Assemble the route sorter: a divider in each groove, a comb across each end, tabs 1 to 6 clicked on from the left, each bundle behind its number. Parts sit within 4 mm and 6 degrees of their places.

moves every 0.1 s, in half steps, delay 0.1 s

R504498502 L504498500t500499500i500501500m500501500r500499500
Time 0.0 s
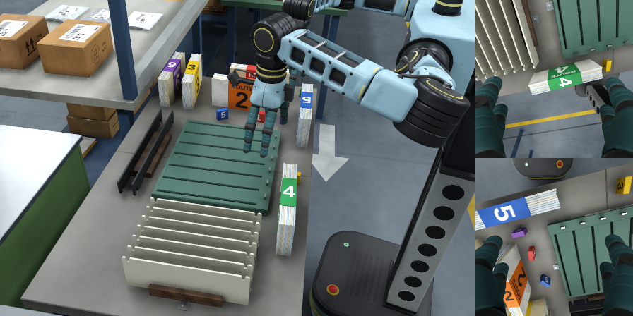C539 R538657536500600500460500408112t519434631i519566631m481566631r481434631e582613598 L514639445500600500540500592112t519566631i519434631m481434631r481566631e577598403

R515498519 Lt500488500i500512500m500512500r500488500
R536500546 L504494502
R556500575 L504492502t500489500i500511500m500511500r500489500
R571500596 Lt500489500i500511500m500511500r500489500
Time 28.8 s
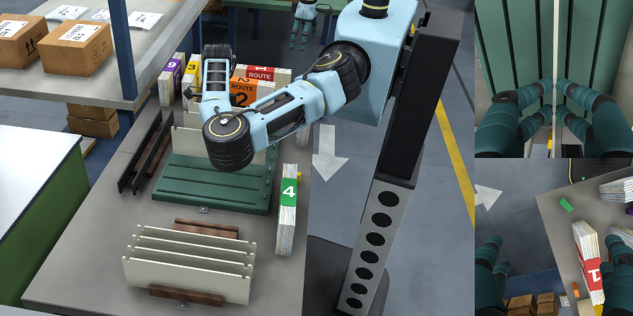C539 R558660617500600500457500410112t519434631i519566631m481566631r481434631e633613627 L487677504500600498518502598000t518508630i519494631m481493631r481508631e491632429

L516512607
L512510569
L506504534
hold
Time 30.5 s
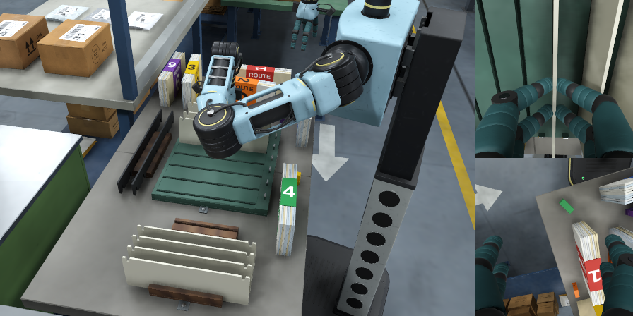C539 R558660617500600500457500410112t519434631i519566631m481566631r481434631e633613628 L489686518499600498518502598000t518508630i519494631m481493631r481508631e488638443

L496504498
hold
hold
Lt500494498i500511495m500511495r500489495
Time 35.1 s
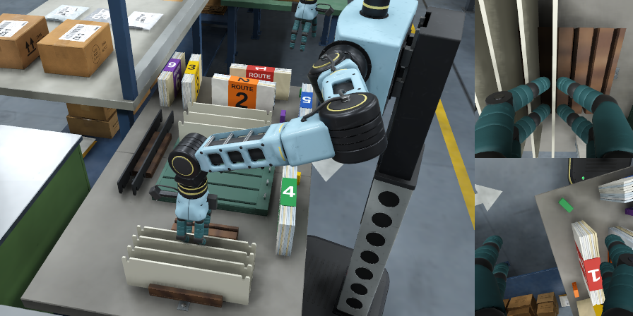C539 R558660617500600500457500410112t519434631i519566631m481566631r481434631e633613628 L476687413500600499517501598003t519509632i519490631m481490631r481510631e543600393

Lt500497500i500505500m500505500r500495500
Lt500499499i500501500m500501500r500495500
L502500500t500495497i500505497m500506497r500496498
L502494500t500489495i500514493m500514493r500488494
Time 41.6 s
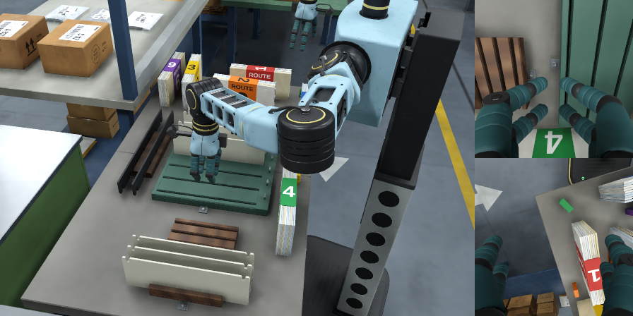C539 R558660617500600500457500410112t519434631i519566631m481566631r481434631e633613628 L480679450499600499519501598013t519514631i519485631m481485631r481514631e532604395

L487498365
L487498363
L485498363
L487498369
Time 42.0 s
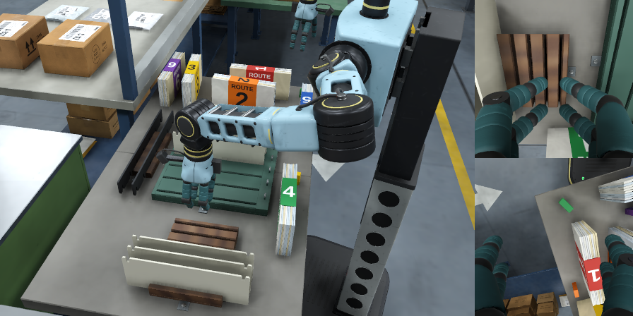C539 R558660617500600500457500410112t519434631i519566631m481566631r481434631e633613628 L477678427499600500519500598013t519514631i519485631m481485631r481514631e543599394

L488500377e522496499
L491500405500498500500e512502499
L495498444e506504498
L499498478498500500500
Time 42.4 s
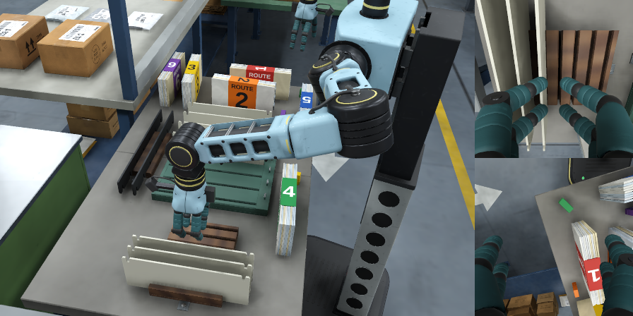C539 R558660617500600500457500410112t519434631i519566631m481566631r481434631e633613628 L475679407500600501518499598013t519514631i519485631m481485631r481514631e546598394

hold
hold
hold
hold
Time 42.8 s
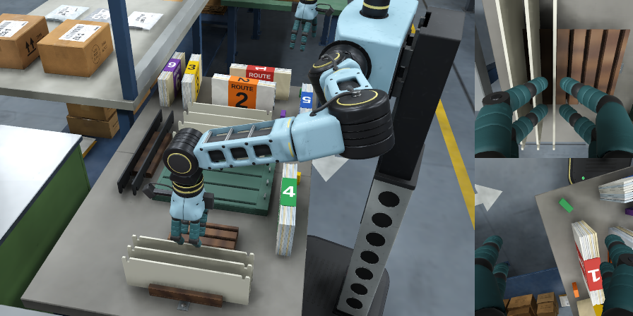C539 R558660617500600500457500410112t519434631i519566631m481566631r481434631e633613628 L475678406500600500518500598013t519514631i519485631m481485631r481514631e546598394

hold
L502514500
L502530500502498500500
L502544500
L502546500t500495500i500505500m500505500r500496500
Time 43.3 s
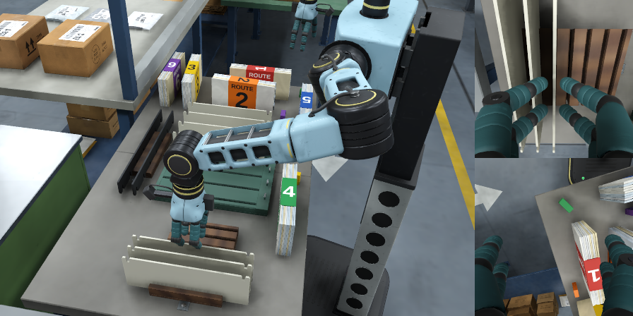C539 R558660617500600500457500410112t519434631i519566631m481566631r481434631e633613628 L475682406500600500518500598013t519514631i519485631m481485631r481514631e545599394

L502536498500500500500
L502522500t500495500i500506500m500505500r500496500
L502510500t500495500i500506500m500505500r500496500
Lt500495500i500506500m500505500r500496500
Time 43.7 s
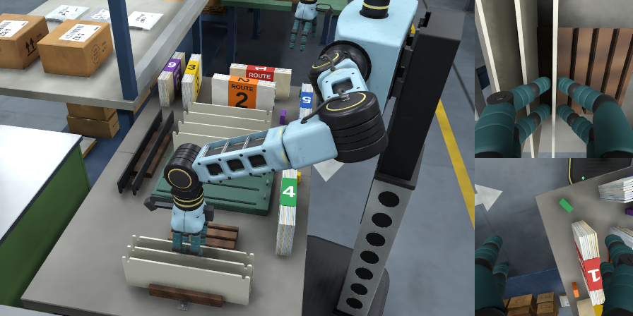C539 R558660617500600500457500410112t519434631i519566631m481566631r481434631e633613628 L475687406500600500517500598003t519509631i519490631m481490631r481511631e543600394

Lt500499500i500501500m500505500r500496500
L502498500m500500499r500495500
L502494500t500493497i500510496m500509496r500493497
L502484500t500487494i500519491m500517491r500485492
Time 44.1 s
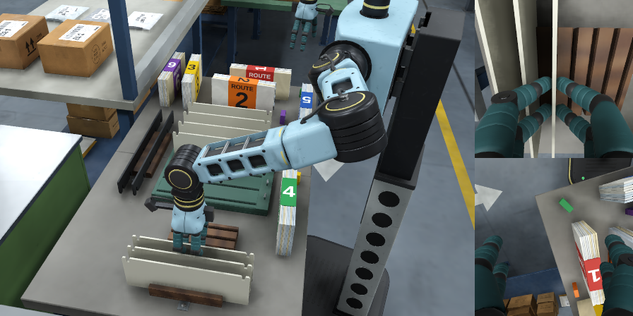C539 R558660617500600500457500410112t519434631i519566631m481566631r481434631e633613628 L475687406500600500518500598002t519509632i519491632m481491632r481508632e543600394

L502468500t500483492i500525486m500524487r500479488
L502454504t500484492
L506452530
L509456563e506498500
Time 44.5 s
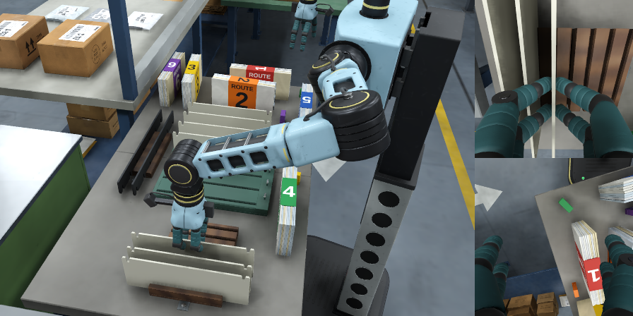C539 R558660617500600500457500410112t519434631i519566631m481566631r481434631e633613628 L475682406500600500518500598000t519507631i519493631m481493631r481507631e545598394

L511470597e494504500
L514480617e482510499
L515490627500500500500
L515494631500500500500
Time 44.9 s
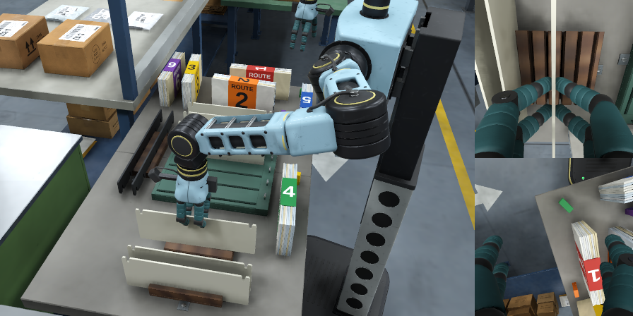C539 R558660617500600500457500410112t519434631i519566631m481566631r481434631e633613628 L477677422500600500518500598000t519507631i519493631m481493631r481507631e543599394

L515498633
L515498633
L517498633
L517498633500500500500
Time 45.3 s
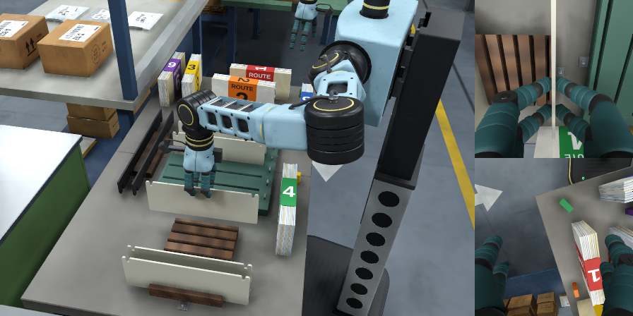C539 R558660617500600500457500410112t519434631i519566631m481566631r481434631e633613628 L479677445500600499518501598000t519507631i519493631m481493631r481507631e531605395

L517500633
L517500631
L517500631
L517502629
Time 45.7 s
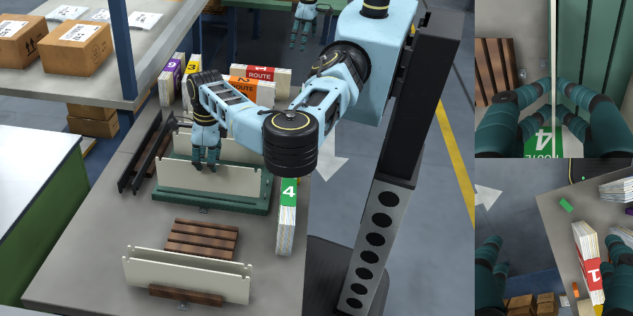C539 R558660617500600500457500410112t519434631i519566631m481566631r481434631e633613628 L481677468500600498518502598000t519507631i519493631m481493631r481507631e513617402

L516506621e409576585
L514510607e426560580
L510510571e453536558
hold
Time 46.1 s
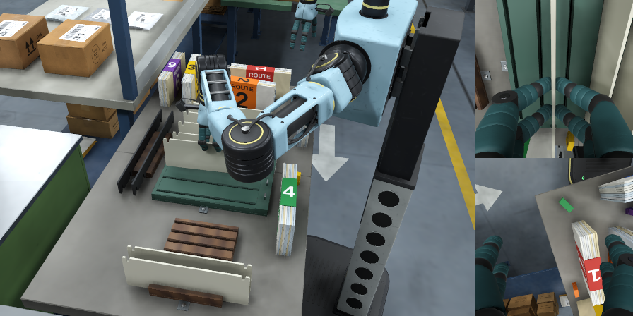C539 R558660617500600500457500410112t519434631i519566631m481566631r481434631e633613627 L483678488500600498518501598000t519507631i519493631m481493631r481507631e500629415

L503500510
L502498500
hold
hold
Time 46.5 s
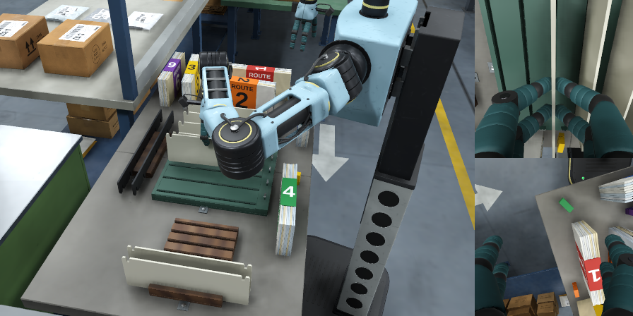C539 R558660617500600500457500410112t519434631i519566631m481566631r481434631e633612627 L484679491500600499518501598000t519507631i519493631m481493631r481507631e499629417

L502512498500502500500
L502524498
L502530496500502502500
L502530498
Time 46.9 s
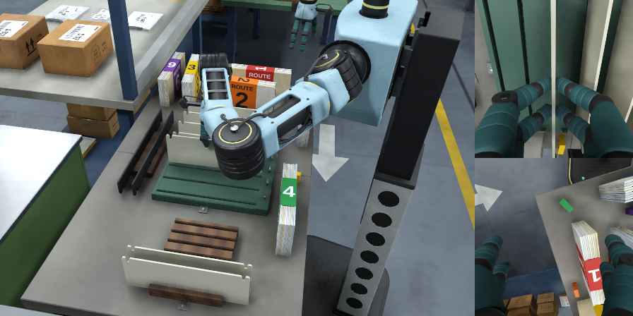C539 R558660617500600500457500410112t519434631i519566631m481566631r481434631e633613627 L484681491500600499518501598000t519507631i519493631m481493631r481507631e499630416

L502532498
L502532498
L502524498
hold
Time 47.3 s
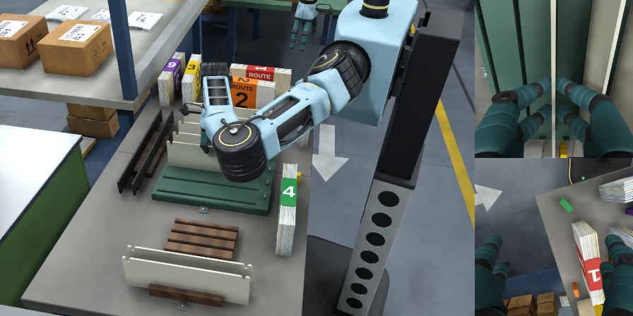C539 R558660617500600500457500410112t519434631i519566631m481566631r481434631e633613627 L484687491499600499519501598000t519507631i519493631m481493631r481507631e500632416

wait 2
Lt500493497i500512494m500511495r500489495
Lt499500500i500500501m500499500r500501500
Lt500502500i500498500m500498500r500502500
Lt500504500i500496500m500496500r500504500
Lt500507500i500493499m500494500r500507500
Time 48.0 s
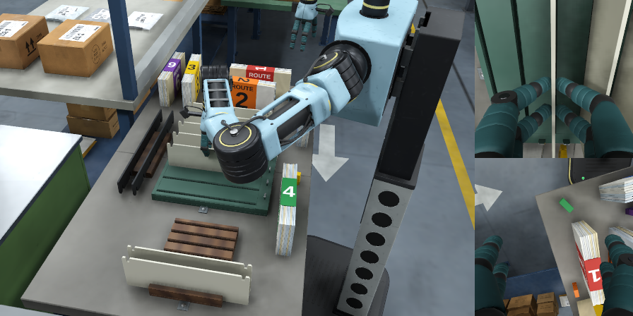C539 R558660617500600500457500410112t519434631i519566631m481566631r481434631e633613627 L484688491499600499519501598003t518509631i519490632m481490631r481510631e500632416

Lt500507500m500493500r500507500
Lt500504500i500496499m500496500r500504500
Li500499500m500499500r500501500
L502486500
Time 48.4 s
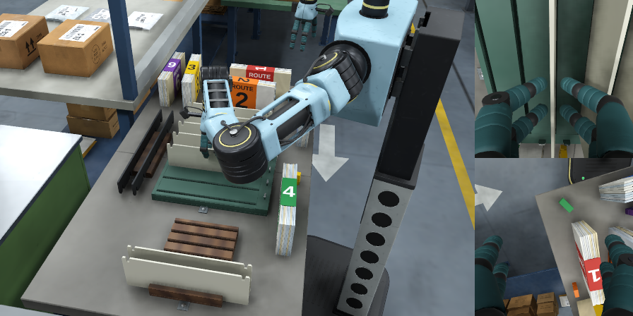C539 R558660617500600500457500410112t519434631i519566631m481566631r481434631e633613627 L484688490499600499519501598014t518515631i519485631m481485631r481515631e500632416

L502464500
L499452480
L495454446
L491464409
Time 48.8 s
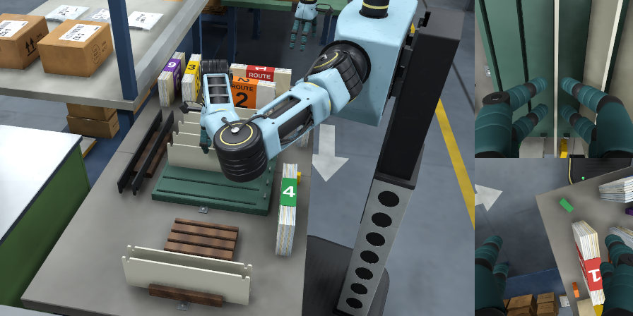C539 R558660617500600500457500410112t519434631i519566631m481566631r481434631e633613627 L483682488499600499519501598014t518515631i519485631m481486631r481515631e502628414

L488478381
L487488365500500498500
L488494357
L486496357
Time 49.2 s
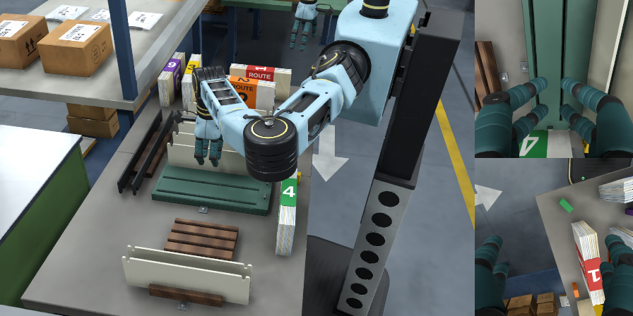C539 R558660617500600500457500410112t519434631i519566631m481566631r481434631e633613627 L481679466500600499519501598014t518515631i519485631m481486631r481515631e517614400

L486498357e604426461
L486498357e595440475
L486498357
L486498355
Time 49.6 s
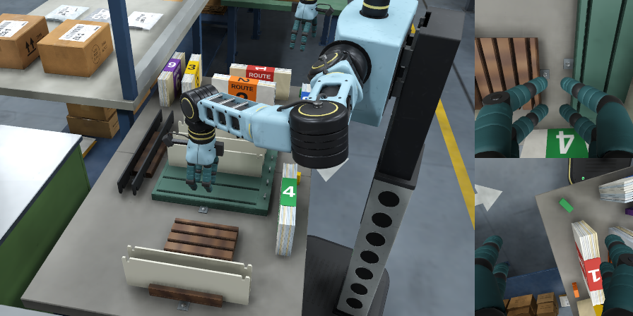C539 R558660617500600500457500410112t519434631i519566631m481566631r481434631e633613628 L478679442500600500519500598014t518515631i519485631m481486631r481515631e534602395

L486498355500498500500
L486498357
L486498357
L487498361e528496497
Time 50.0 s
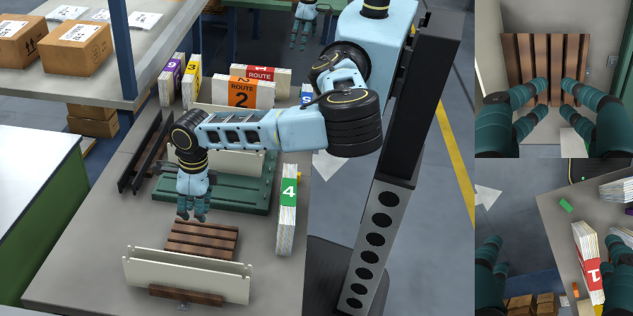C539 R558660617500600500457500410112t519434631i519566631m481566631r481434631e633613628 L475679417500600501518499598014t518515631i519485631m481486631r481515631e543597394

L489498371
L491500399
L495500442
hold
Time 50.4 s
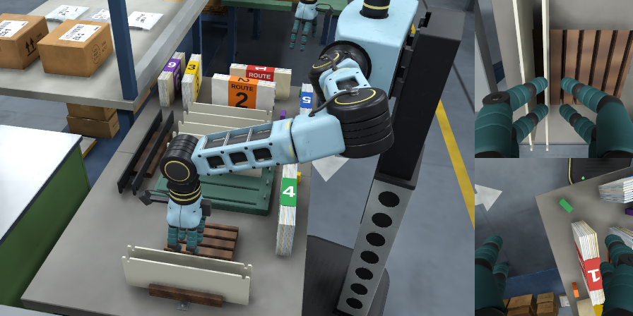C539 R558660617500600500457500410112t519434631i519566631m481566631r481434631e633613628 L473679399500600501518499598014t518515631i519485631m481486631r481515631e545598394

hold
L502498500
hold
L502502500
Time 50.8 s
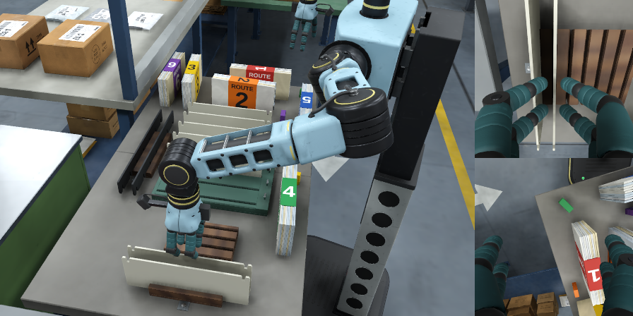C539 R558660617500600500457500410112t519434631i519566631m481566631r481434631e633613628 L473679398500600500518500598014t518515631i519485631m481486631r481515631e545598394

L502514500
L502528502
L502540502
L502544502t500494500i500506500m500505500r500495500
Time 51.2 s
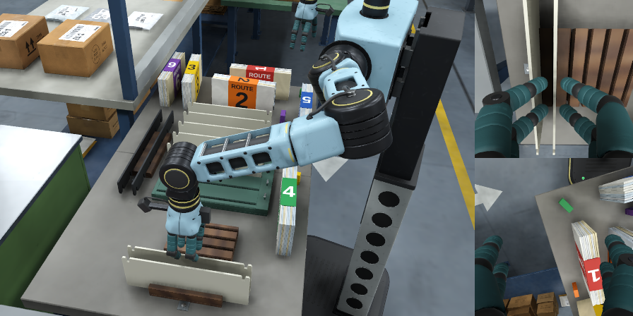C539 R558660617500600500457500410112t519434631i519566631m481566631r481434631e633613628 L473683399500600500518500598014t518515631i519485631m481486631r481515631e544598394

L502536500
L502522500t500494500i500506500m500505500r500495500
Lt500494500i500506500m500505500r500495500
Lt500494500i500506500m500505500r500495500
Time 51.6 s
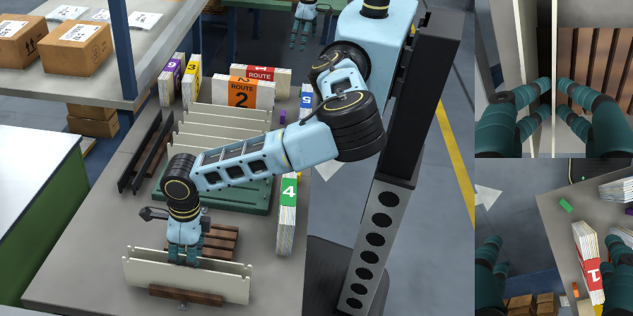C539 R558660617500600500457500410112t519434631i519566631m481566631r481434631e633613628 L473687398500600500518500598002t518509632i519491632m481491631r481510631e542599394

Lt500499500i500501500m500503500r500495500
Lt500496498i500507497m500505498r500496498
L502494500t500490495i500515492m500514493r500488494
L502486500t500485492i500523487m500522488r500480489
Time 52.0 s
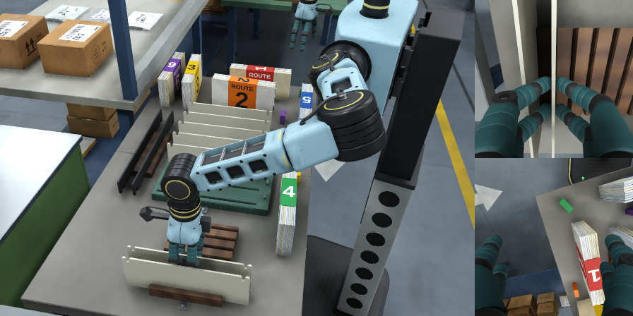C539 R558660617500600500457500410112t519434631i519566631m481566631r481434631e633613628 L474687399500600500518500598000t518508632i519492632m481492632r481508631e542599394

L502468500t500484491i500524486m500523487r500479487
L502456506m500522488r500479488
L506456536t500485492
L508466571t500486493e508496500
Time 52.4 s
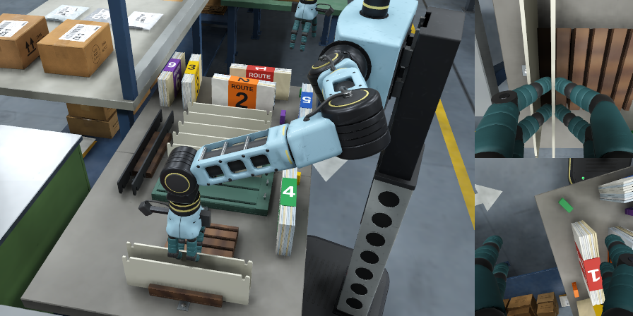C539 R558660617500600500457500410112t519434631i519566631m481566631r481434631e633613628 L474681400500600500518501598000t518506631i519492631m481492631r481507630e544598394

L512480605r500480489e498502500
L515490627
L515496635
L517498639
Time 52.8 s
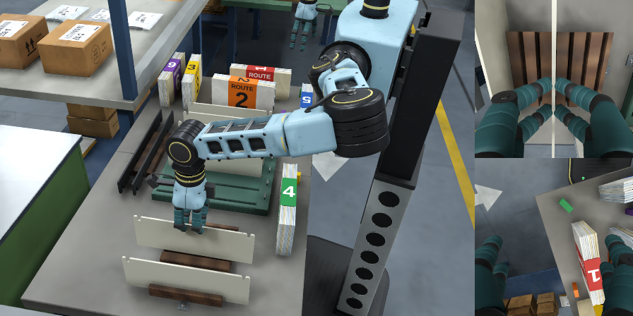C539 R558660617500600500457500410112t519434631i519566631m481566631r481434631e633613628 L476679420500600499518501598000t518507631i519492631m481492631r481507630e543598394

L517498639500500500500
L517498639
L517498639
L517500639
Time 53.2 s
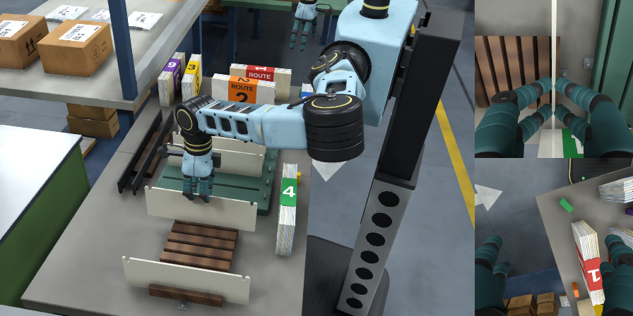C539 R558660617500600500457500410112t519434631i519566631m481566631r481434631e633613628 L478679444500600498518502598000t518507631i519492631m481493631r481507630e532603395

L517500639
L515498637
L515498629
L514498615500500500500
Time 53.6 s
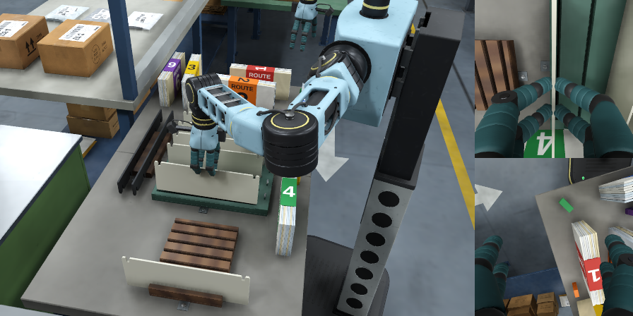C539 R558660617500600500457500410112t519434631i519566631m481566631r481434631e633613628 L480679467500600498518502598000t518507631i519492631m481493631r481507630e516616401

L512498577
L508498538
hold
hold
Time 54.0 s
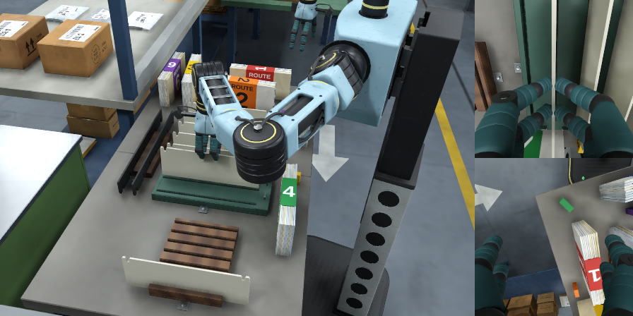C539 R558660617500600500457500410112t519434631i519566631m481566631r481434631e633613627 L482679477500600498518502598000t518507631i519492631m481492631r481507630e508623406

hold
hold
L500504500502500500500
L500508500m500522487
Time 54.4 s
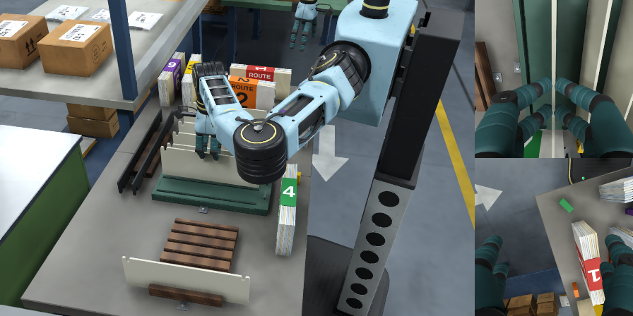C539 R558660617500600500457500410112t519434631i519566631m481566631r481434631e633613628 L481679477500600498518502598000t518507631i519492631m481492631r481507630e508623406

L500516500
L500522498
L502530498
L502532498
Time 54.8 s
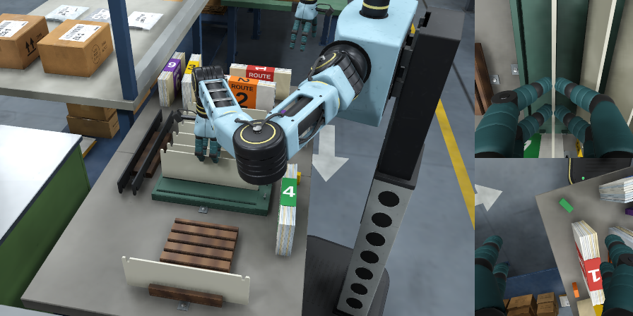C539 R558660617500600500457500410112t519434631i519566631m481566631r481434631e633613627 L481683477500600499518501598000t518507631i519492631m481493631r481507630e509623406

L502524500
hold
hold
L498502498
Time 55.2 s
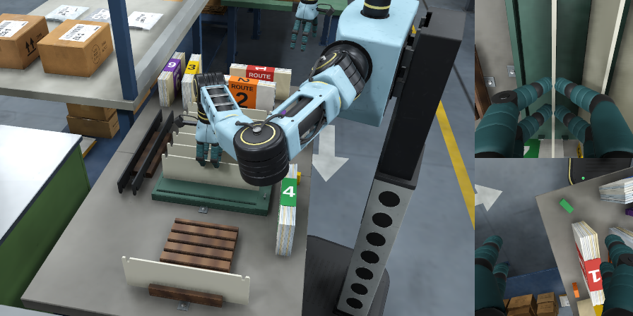C539 R558660617500600500457500410112t519434631i519566631m481566631r481434631e633613628 L481686477500600499518501598000t518507631i519492631m481493631r481507630e508624407

hold
hold
Lt500493497i500512494m500512494r500490495
Lt499500500i500501500m500499500r500499500
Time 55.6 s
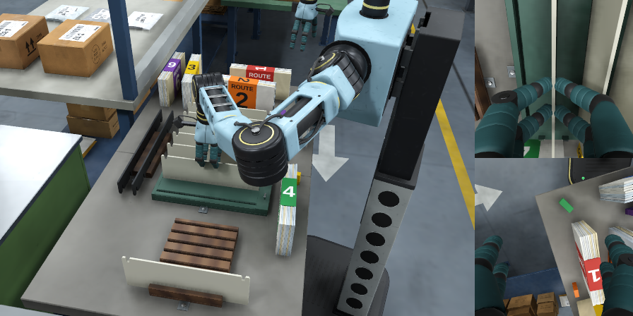C539 R558660617500600500457500410112t519434631i519566631m481566631r481434631e633613627 L481686477500600499518501598000t518507631i519492631m481492631r481507630e509624406

Lt500502500i500498500m500498500r500502500
Lt500504500i500496500m500496500r500504500
Lt501507500i500494499m500495500r500507500
Lm500495500r500507500
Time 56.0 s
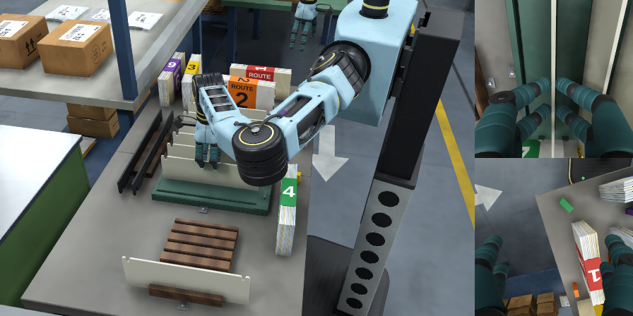C539 R558660617500600500457500410112t519434631i519566631m481566631r481434631e633613628 L481686477500600499518501598006t518511631i519488632m481488631r481510631e509624406

Lt500504500r500504500
Li500499500m500499500
L502488500
L502466500
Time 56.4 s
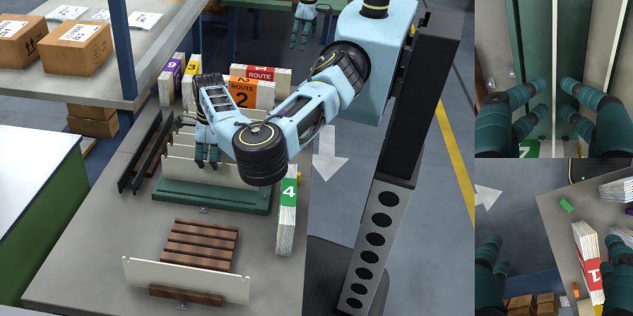C539 R558660617500600500457500410112t519434631i519566631m481566631r481434631e633613628 L481686477500600499518501598013t518515631i519485631m481485632r481515631e509624406

L499454482
L497462448
L493478411
L490490385
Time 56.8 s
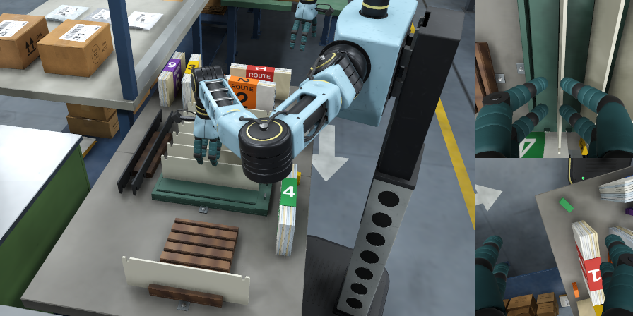C539 R558660617500600500457500410112t519434631i519566631m481566631r481434631e633613627 L481679470500600499518501598013t518515631i519485631m481486631r481514631e514617402

L489494373e592424457
L487496369e594432465
L487498367502500500500
L487500367
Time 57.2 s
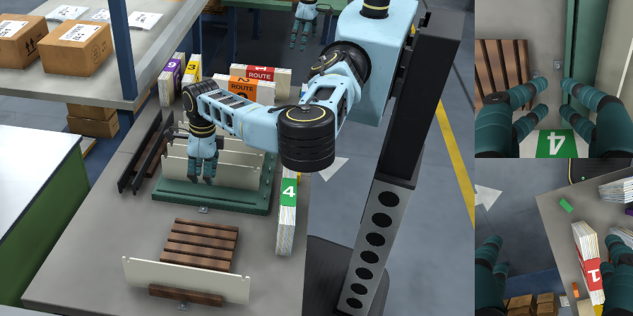C539 R558660617500600500457500410112t519434631i519566631m481566631r481434631e633613628 L478679448500600500518500598013t518515631i519485631m481486631r481514631e530605395

L487500367
L487498367
L489498365
L489500365e538488498
